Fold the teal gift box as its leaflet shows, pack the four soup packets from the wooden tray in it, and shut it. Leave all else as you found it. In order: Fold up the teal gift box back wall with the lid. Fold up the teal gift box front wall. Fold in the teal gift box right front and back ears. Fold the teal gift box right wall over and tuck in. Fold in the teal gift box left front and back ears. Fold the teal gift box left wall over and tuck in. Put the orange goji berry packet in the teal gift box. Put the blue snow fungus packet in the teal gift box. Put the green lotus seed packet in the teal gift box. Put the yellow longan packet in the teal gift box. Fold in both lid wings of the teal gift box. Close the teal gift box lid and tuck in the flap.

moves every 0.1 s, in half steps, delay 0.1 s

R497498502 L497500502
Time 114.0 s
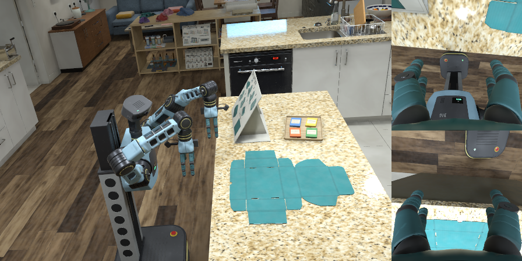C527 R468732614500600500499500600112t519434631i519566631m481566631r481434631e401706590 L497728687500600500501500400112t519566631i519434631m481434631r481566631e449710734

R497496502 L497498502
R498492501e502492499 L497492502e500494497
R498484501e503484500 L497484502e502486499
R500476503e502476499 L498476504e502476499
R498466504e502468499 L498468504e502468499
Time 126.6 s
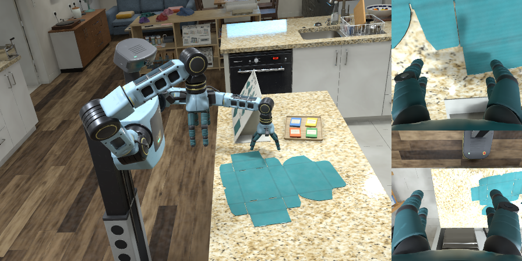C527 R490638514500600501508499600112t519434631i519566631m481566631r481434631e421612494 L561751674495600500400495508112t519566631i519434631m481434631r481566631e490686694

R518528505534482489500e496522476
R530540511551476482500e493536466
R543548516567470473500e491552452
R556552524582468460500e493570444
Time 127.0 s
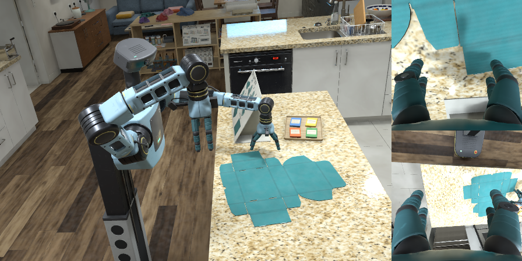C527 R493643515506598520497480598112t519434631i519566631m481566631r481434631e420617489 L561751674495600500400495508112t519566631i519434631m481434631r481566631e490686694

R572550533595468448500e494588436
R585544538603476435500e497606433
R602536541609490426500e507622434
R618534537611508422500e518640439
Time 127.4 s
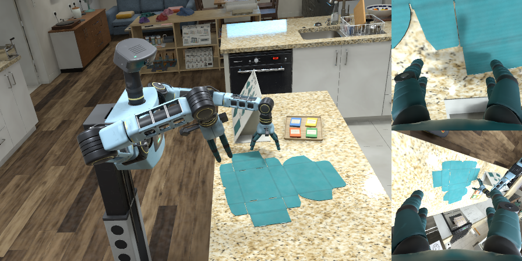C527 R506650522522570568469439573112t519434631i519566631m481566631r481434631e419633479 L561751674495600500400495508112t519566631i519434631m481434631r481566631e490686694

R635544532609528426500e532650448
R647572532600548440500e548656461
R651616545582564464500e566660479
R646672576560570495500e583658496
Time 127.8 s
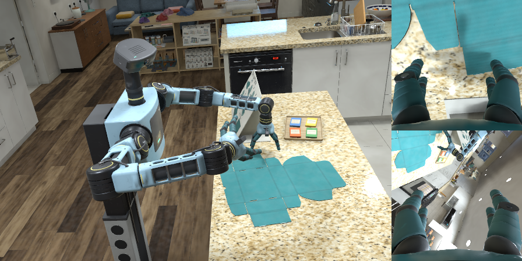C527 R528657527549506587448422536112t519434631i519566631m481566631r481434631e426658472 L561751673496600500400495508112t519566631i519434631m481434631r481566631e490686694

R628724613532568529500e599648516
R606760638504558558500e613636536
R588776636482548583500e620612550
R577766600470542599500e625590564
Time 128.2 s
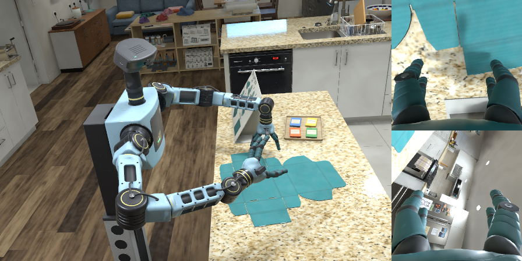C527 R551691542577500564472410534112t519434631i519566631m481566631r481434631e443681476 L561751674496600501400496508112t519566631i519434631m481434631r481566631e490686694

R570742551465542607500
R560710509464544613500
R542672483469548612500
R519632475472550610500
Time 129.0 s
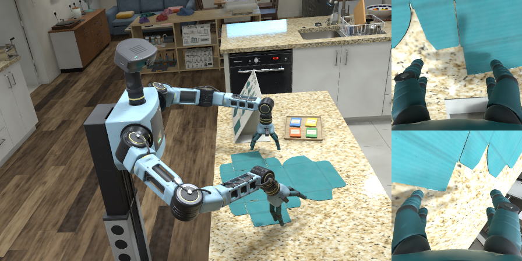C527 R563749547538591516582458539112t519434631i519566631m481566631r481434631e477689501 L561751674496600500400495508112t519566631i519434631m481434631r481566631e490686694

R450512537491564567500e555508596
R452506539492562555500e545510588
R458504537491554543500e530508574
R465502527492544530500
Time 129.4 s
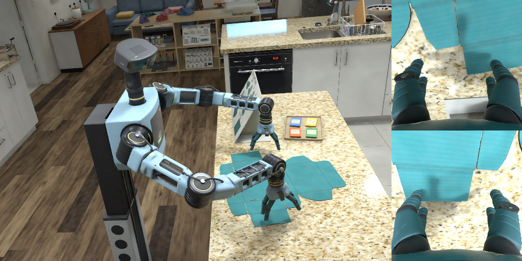C527 R555751552506600504599493509112t519434631i519566631m481566631r481434631e485690514 L561752674495600500400495508112t519566631i519434631m481434631r481566631e490686694

R475500517494530519500
hold
R492498503498506504500
hold
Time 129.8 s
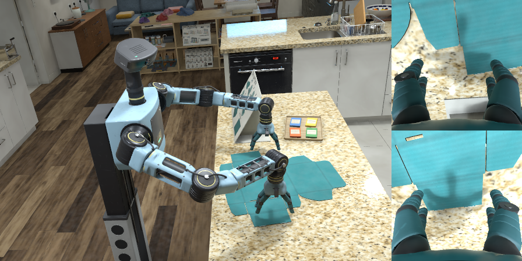C527 R551751555496600501600504492112t519434631i519566631m481566631r481434631e486691518 L561752674495600500400495508112t519566631i519434631m481434631r481566631e490686694

hold
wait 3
R496498498
hold
hold
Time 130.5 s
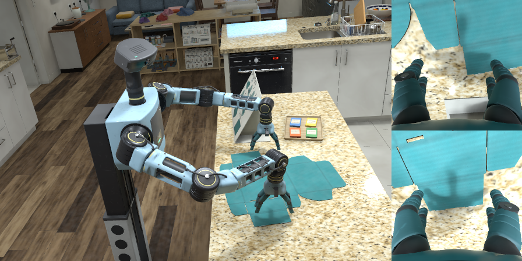C527 R551751555495600500600505492112t519434631i519566631m481566631r481434631e486691518 L561752674495600500400495508112t519566631i519434631m481434631r481566631e490686694

R496498498
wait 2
R499506498500494500500 L473504497500494500500
R502512496500488500500 L448512495500488500500
R504518495500482500500 L428518494500482500500
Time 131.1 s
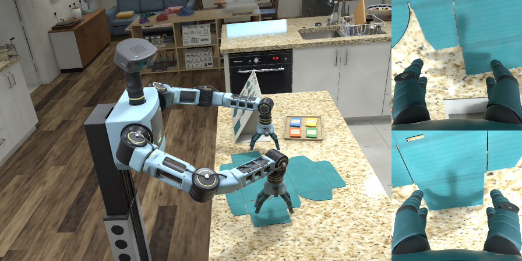C527 R551752555495600500600505495112t519434631i519566631m481566631r481434631e486691518 L558752674496600500400496506112t519566631i519434631m481434631r481566631e487687697

R504518495499480498500 L419520496500480500500
R505520497499480498500 L419520496500478500500
R505520497499480498500 L422518496498480501500
L443514496500486503500
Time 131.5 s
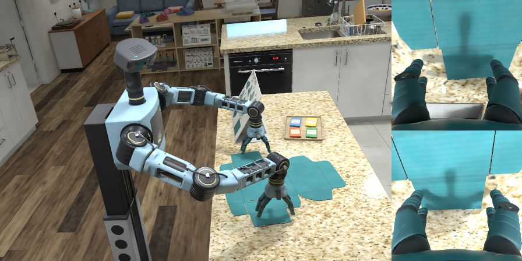C527 R552756554495600499600505506112t519434631i519566631m481566631r481434631e487691520 L546756673496600500400497494112t519566631i519434631m481434631r481566631e479688705

R500506497 L466508497
hold
hold
hold
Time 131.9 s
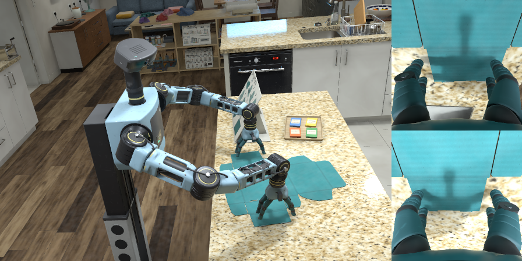C527 R553757554496600499600504509112t519434631i519566631m481566631r481434631e487691521 L542757673495600500401495491112t519566631i519434631m481434631r481566631e477688707

hold
hold
hold
L496496498
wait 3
R496500498
R496504498 L497502500
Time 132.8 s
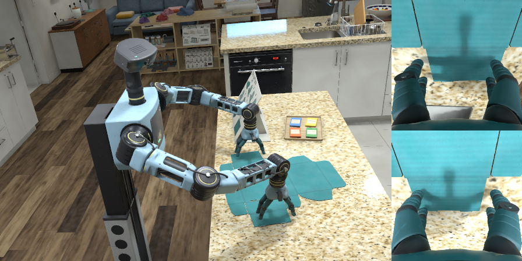C527 R553757554496600499600504509112t519434631i519566631m481566631r481434631e487691521 L542757673495600500401495491112t519566631i519434631m481434631r481566631e477688707

R497508500 L497506500
R497510500 L497510500
R497510500 L499510498
R497510500 L499510498
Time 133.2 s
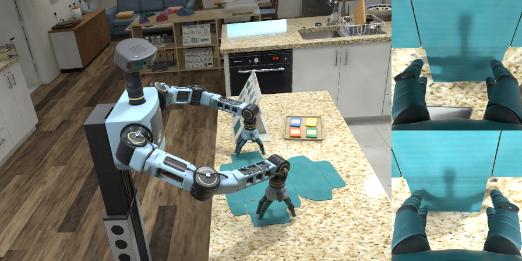C527 R553758554496600499600504509112t519434631i519566631m481566631r481434631e487692521 L542758673495600500401495491112t519566631i519434631m481434631r481566631e477689707

R499510498 L498510497
R498510497 L496510498
R498510497 L496510498
R496508498 L496510498
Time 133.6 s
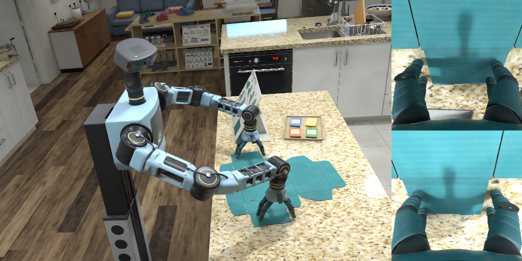C527 R553760554496600499600504509112t519434631i519566631m481566631r481434631e487693522 L542760673495600500401495491112t519566631i519434631m481434631r481566631e477689707

R497508500 L496508498
R497510500 L497510500
R497498500 L499498498
hold
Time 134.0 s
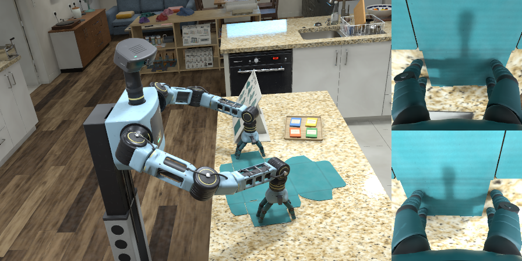C527 R553761554496600499600504509112t519434631i519567631m481567631r481434631e486693522 L541761673496600500400496491112t519566631i519433631m481433631r481566631e477690706

hold
R499498498
Li500501500m500501500
Ri500499500m500499500
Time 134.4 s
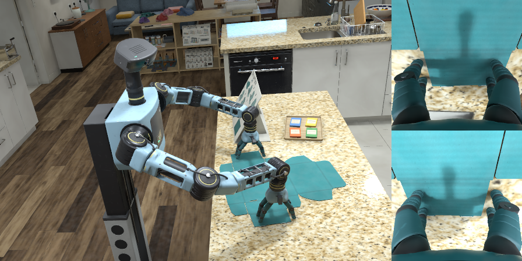C527 R553760554496600499600504509112t519434631i519566631m481566631r481434631e486693522 L542760673495600500401495491112t519566631i519434631m481434631r481566631e477690706

hold
R494500499501498502500 L494500499
R489500498 L492500499
R469500497501500502500 L484500499
R448500500501504502500i500499501m500500501 L476500500i500501501m500501501
R430500501501506502500 L464500501500502500500
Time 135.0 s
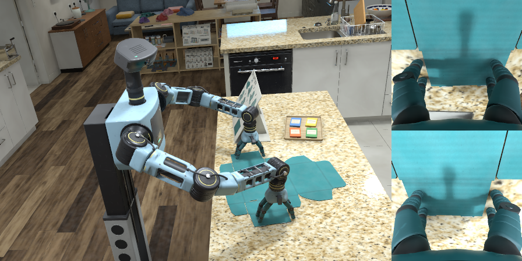C527 R551761554496600500599505509112t519434631i519566631m481566631r481434631e485694519 L541760673495600500400495491112t519566631i519433630m481433630r481566631e476689708

R422498501501506502500 L452500502500506500500
R418500501501508502500 L445500502498508501500
R415500501501508502500 L443500503498508501500
R416500502500508503500m500498500 L443500503498508501500i500503501m500503501
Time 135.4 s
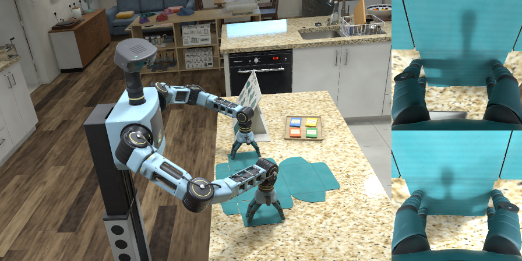C527 R539760555496600500600504505112t519434631i519567631m481567631r481434631e478697509 L534760673496600500400496494112t519566631i519432631m481433631r481566631e470688712

R418500501500506503500i500497501 L443500503501508502500
R418500501500506503500 L443500503501508502500i500504502
R418500501501508502500e465504461 L443500503500508503500
R418500501501508502500e466500462 L443500503500510503500m500502501
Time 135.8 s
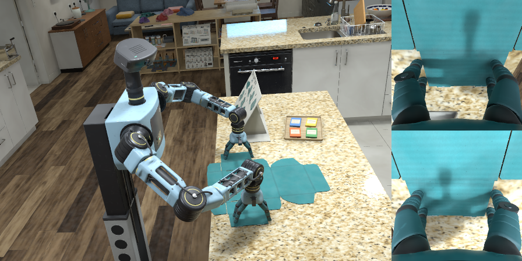C527 R526760555496600500600504501112t519434631i519566631m481566631r481434631e471699502 L525760674497600500400497499112t519566631i519433631m481434631r481566631e465685716

R418500501501508502500 L442500504500510503500
R418500501500506503500m500501500 L443500503500508503500i500504501
R419500503500508503500 L443500503500508503500m500502501
R425500501 L451500503i500504501
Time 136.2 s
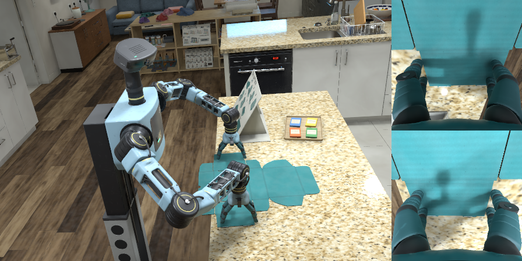C527 R513760555496600500600504497112t519434631i519566631m481566631r481434631e465699496 L516760674496600500400496504112t519566631i519434631m481434631r481566631e460681720

R432500501501506502500 L460500501501506502500
R445500502501504502500m500499500 L471500501
R458500500 L481500501
R474500501 L488500501
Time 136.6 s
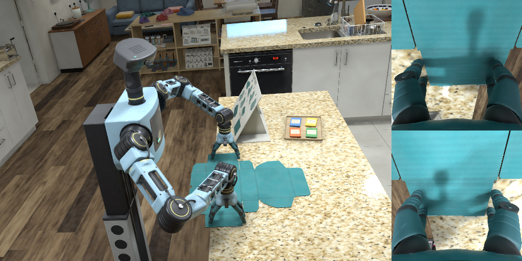C527 R503760556496600501600504494112t519434631i519566631m481566631r481434631e461700493 L510760675496600501400496507112t519566631i519435631m481434631r481566631e457679721

hold
hold
R497500500 Lm500502500
Li500502500
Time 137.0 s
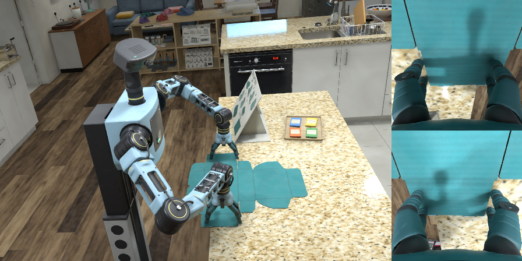C527 R501760556495600501600505494112t519434631i519566631m481566631r481434631e460700492 L509760675496600500400496507112t519566631i519435631m481435631r481566631e457679721

hold
R499494498t500511500i500499500m500489500r500511500 L497494495497500500500t500489500i500511500m500511500r500489500
R503480498t500512500m500487500r500512500 L495478486493498500500t500487500i500513500m500512500r500488500
R509468496503500500500t500511500i500501500m500488500r500511500 L491466470483498500500t500488500i500504501m500512500r500489500
R515462494507500500500t500511500i500501500m500504500r500510500 L482464447468496500500t500489500i500494500m500511500r500490500
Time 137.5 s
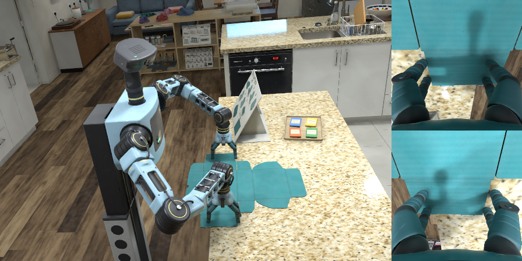C527 R501758556495600501600505494104t519445631i519565631m481555631r481445631e461699492 L509758673496600497400496506093t519554631i519445631m481445631r481555631e456678722

R522466490513500498500t500511500r500511500 L472472422451494500500t500488500m500511500r500489500
R527474486523500498500t500511500r500511500 L463482402437494498500t500488500m500511500r500489500
R535480483531500495500t500511500r500510500 L457488386427492497500t500489500m500511500r500490500
R536486482538502495500t500511500r500510500 L454492378423492498500t500489500m500511500r500490500
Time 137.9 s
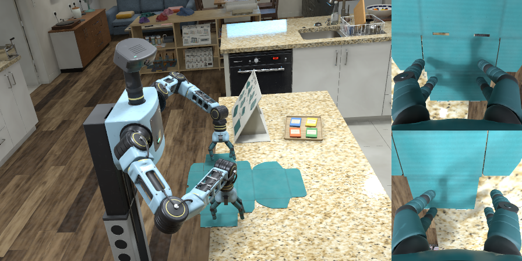C527 R506753554496599512600505494092t519458631i519566631m481563631r481456632e459696489 L504754658497594467400498504088t519541631i519436631m481457631r481544632e452674724

R538488481541502493500t500511500r500511500 L454492376421492499500t500495500m500511500r500489500
R539488480543502495500t500505500r500511500 L454494376421490499500t500495500m500504500r500491500
R541488479543502495500t500505500r500504500 L457498383426490498500m500504500r500496500
R541488479543502495500r500505500 L463504399434490497500t500497499i500505501m500505499r500497499
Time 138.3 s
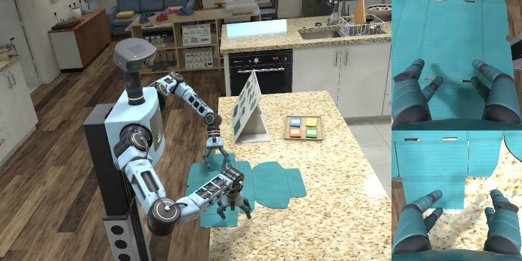C527 R512751552499594534600504494082t519468632i519566631m481563631r481467632e454694485 L496753637499572431400499501081t519533631i519436631m481466632r481534632e451676724

R542490480541502493500t500508498i500487504m500487503r500510498 L472512425449492497500t500487497i500522504m500521495r500482496
R541490481543502492500t500501500i500496500m500497500r500503500 L482520449464494498500t500499500i500508500m500501500r500498500
R540492484542502490500t500499500i500489500m500490500r500501500 L487522470i500508498
R538492488542502490500m500493498 L492520486491498494500t500506501i500503497r500507501
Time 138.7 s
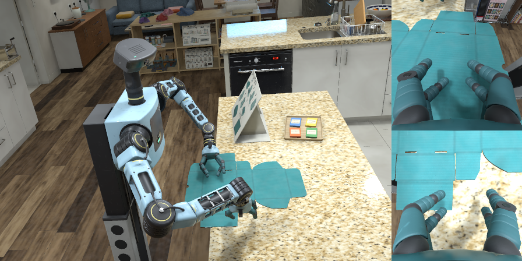C527 R519749550502583556600501494072t519471631i519559633m481557632r481472631e451694484 L493755627502554416400500497065t519529631i519448633m481473631r481528631e450683722

R534496496541500489500i500492499m500491499 L492516496495500486500i500507498
R531498505540500484500i500491499m500491499 L490510500498500472500i500510499m500498500
R530500511539500482500i500491499m500489500 L487506502497500458500i500512500
R529502517538502481500i500490499m500489500 L484506501497500451500i500512500
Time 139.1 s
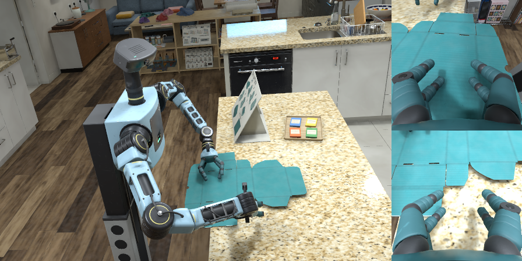C527 R525749550507568573600495494062t519470631i519548632m481546631r481471631e450698485 L492757626509551415401512497059t519532631i519457631m481468631r481531631e448684722

R529504517537502479500i500489500m500488500e499532520 L483508500497500446500t500496500i500507500m500507499r500494499
R528504519537502479500i500488500m500489500 L483510500497500446500t500486497i500519497m500522494r500479495
R528504519537502479500i500488500m500495500 L486510500497500446500t500501500i500505500m500499500r500502500e428538492
R528504519538502481500i500495500m500495500 L487510502497500446500t500505501m500493501r500505501e407550482
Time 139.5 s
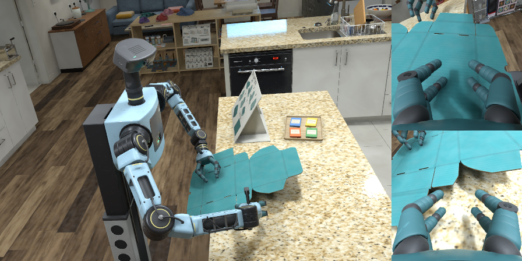C527 R530749553514550585599486492050t519470631i519536631m481534631r481471631e450704489 L489758626523544413409540497036t519524629i519472630m481480629r481522629e441687722

R526504533536500482500i500495500m500496500 L489510505498498452500i500496501m500488502r500513503e406548478
R519504562532500487500i500496500 Lr500512503e431534482
R513502591526498492500 Lm500497500r500511501
R508504609524496496500 Lr500509501
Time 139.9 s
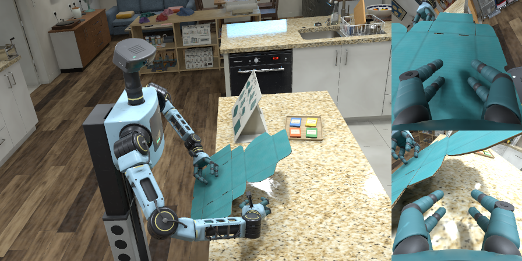C527 R534749562517531593597480489045t519470631i519531631m481530631r481471631e452711497 L488758626531538413418558496048t519532631i519468631m481469631r481531631e429693720

R508502616522496497500 Lm500498500
R507504617520496498500
R505492601521496485500 Lm500498501
R504474568523492457500 L501502502501500502500m500497501
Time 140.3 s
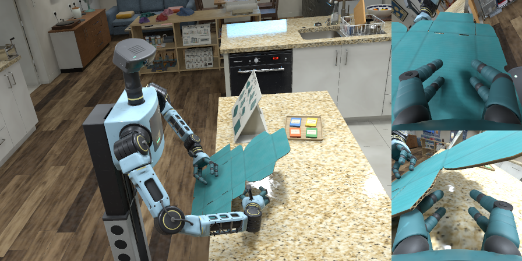C527 R535749580515519597597479489044t519470631i519530631m481530631r481471631e456717508 L488758626532538413419558496048t519532631i519468631m481469631r481534632e429693720

R502458535525486431500 L503500500500500507500r500504500
R503454515524478415500e525506543 L504500499501500516500e521492505
R503462508515474416500e539494538 L509498499502500528500r500503500
R503476508504476426500e541486527 L513496498503500539500
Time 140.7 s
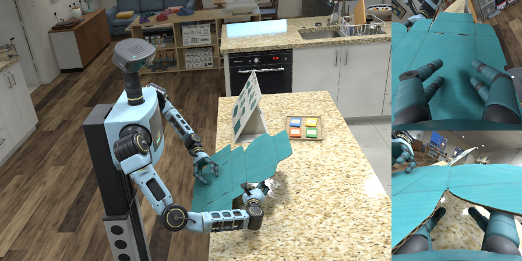C527 R536742585509501600582443494044t519470631i519530631m481530631r481471631e459719516 L488758626529540413415552496048t519532631i519468631m481468631r481536631e432691720

R502490506492480437500 L516496499504500548500r500501500
R499500506485482444500 L517498500505500555500r500497500
R495508506479480449500 L517500500504500558500r500496500
R490512510474478452500 L518504502505500560500
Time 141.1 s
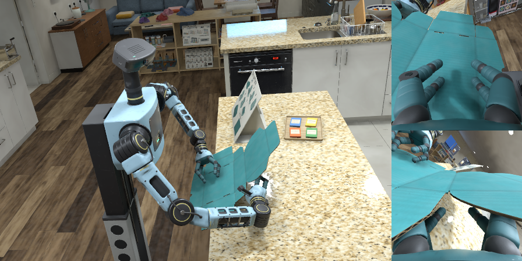C527 R535742586499506600558419505044t519470631i519531631m481530631r481471631e464716518 L490757626517548414404528496048t519532631i519468631m481469630r481535632e443686722

R485514513472478453500 L517506500506500557500m500496502
R479512512477482453500 L516508501505500555500
R468504510485480447500 L511508502505500545500m500495502
R452490509494474436500 L506510501m500494502
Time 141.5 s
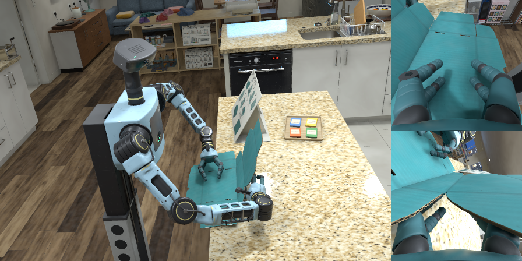C527 R533744588491520598533408522044t518469631i519529631m481530631r481471631e465715517 L493756626503553415400500497048t519532631i519468631m481470631r481533632e448687721

R438480509500466424500i500501500
R429476510502458416500t500502500i500502500e477502474 Lm500493502
R425484511498452416500e482498474 Lm500492502
R426492513489448418500e490492472 L498510501
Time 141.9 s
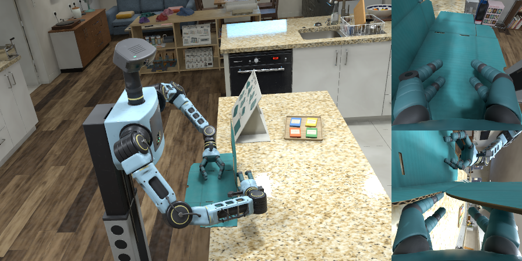C527 R522741590481527595485404524044t518470631i519530631m481530631r481471631e461716513 L493756626500553415400496497048t519532631i519468631m481470631r481533632e449687721

R448500510487462443500 Lm500492501
R493504500494492492500
R536506492504522541500 Lm500491501
R562506488509542572500t501499500
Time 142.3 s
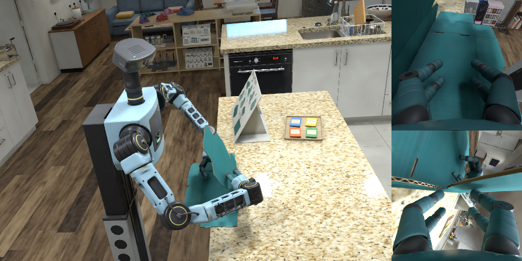C527 R518742590476534591468409526044t518471631i519531631m481530631r481471631e461716511 L493756626500553415400496497048t519532631i519468631m481469631r481533632e449688721

R574508487508546585500i500499500
R580510488507546590500 Lm500491501
R581514487504544593500
R582516489502542594500 Lm500490501
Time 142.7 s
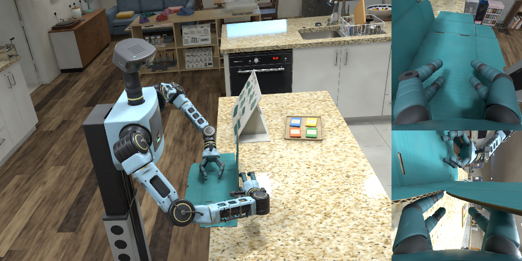C527 R530743588486521597520405523044t519470631i519530631m481530631r481471631e466715517 L493756626500553415400495497048t519532631i519468631m481469631r481533632e449687721

R571514490501534582500 L501506504
R547510494502522555500t499500500 L503496515503502505500
R525504497500512527500 L508488536510502503500t500510500i500489500m500478500r500510500
L516482565520504501500t500522500i500477500m500463496r500522499
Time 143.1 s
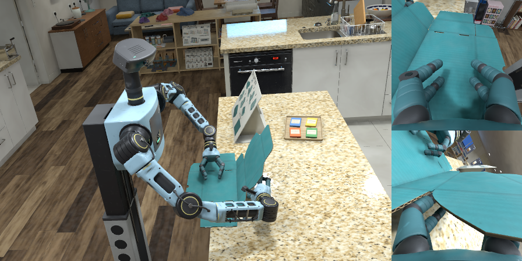C527 R540745587494516598555418517043t519470631i519530631m481530631r481471631e471713522 L494756628499555416400494497051t519534631i519467631m481462632r481534632e449686721

R500498500 L520480591528506498500t500524500i500475500m500466495r500524500
L524484615534508496500m500487498r500518499
L526490628538508495500m500502501
L532492636540510494500
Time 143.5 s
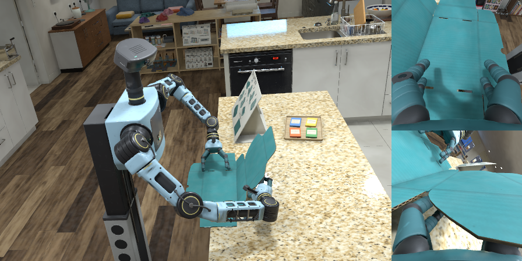C527 R540745587494517598556419517043t518470631i519530631m481530631r481471631e471713521 L497754645498568427400497500098t519557631i519443631m481436629r481557631e448674725

L532494634543510495500
L531498627540510494500m500503501
L525504609535508495500
L518514585527506496500
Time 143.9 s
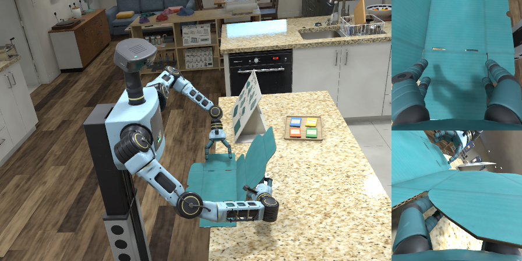C527 R540745587494517598556419517043t518470631i519530631m481530631r481471631e471713521 L503754666497582443400499505100t519558631i519442631m481441631r481558631e447667726

L512522555518504497500
L505526528
L501528512
L498528501
